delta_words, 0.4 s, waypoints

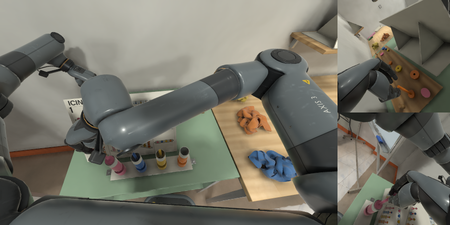R -211 356 143, 1 100 0, -100 1 5, 0, tips 17 40 124, 24 56 124, 6 54 124, -13 41 60. L -398 453 496, 0 100 0, -100 0 5, 22, tips 17 -28 124, 25 -66 125, 6 -66 124, -13 -41 67. Base. Camera 605, 0 79 62, 100 0 0

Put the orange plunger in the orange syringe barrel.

R right 3 down 36 near 3t501505498i500497499m500498499r500500500 L right 1 down 24 tipaway 0 open 1t500501500i500500500m500500500r500500500 B500500500
